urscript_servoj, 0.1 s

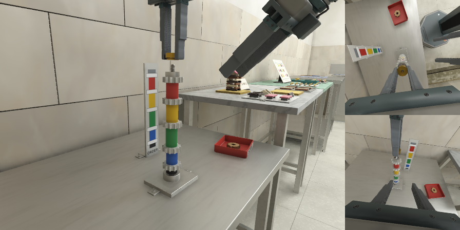R joints 131 -9 -101 114 -94 89 132, 499 117 311, 70 -14 -70, -20 -98 0, 66. L joints 129 20 -121 81 129 -83 125, 649 132 344, 0 0 -100, -97 23 0, 33. Torso joints 581. Base. Camera 385 588 318, 49 -84 -23, -86 -50 1
servoj([2.2783, -0.1558, -1.7688, 1.9915, -1.6364, 1.5499, 2.3032]) # right
rq_move(124) # right
servoj([2.2596, 0.3522, -2.1199, 1.4105, 2.2428, -1.4550, 2.1780]) # left
rq_move(190) # left
set_torso([0.581])
set_base([0.000, 0.000, 0.0000])

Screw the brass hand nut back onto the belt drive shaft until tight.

servoj([2.2786, -0.1554, -1.7685, 1.9915, -1.6349, 1.5502, 2.3026]) # right
servoj([2.2540, 0.3562, -2.1207, 1.4232, 2.2364, -1.4430, 2.1846]) # left
rq_move(253) # left
